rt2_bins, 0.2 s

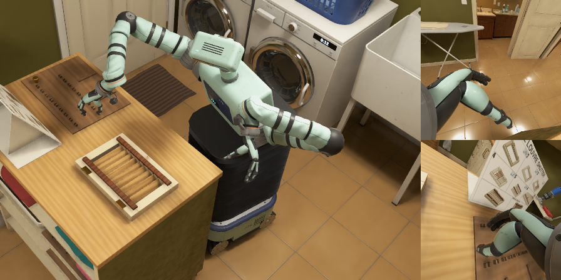R 613 -215 87, 0 1 -100, 87 -49 -1, 43, tips 13 12 104, 20 68 105, 5 67 105. L 370 398 255, 72 2 -69, 26 -93 25, 81, tips 13 10 103, 18 -89 104, 3 -89 105. Base. Camera 1101 1128 1505, -43 -52 -74, -83 55 10

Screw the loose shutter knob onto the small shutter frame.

0 138 90 128 127 129 115 118 128 128 128 128 128 128 128 128 128 128 128 128 128 128 128 0 128 128 128 128 128 128 128 128 128 128 128 128
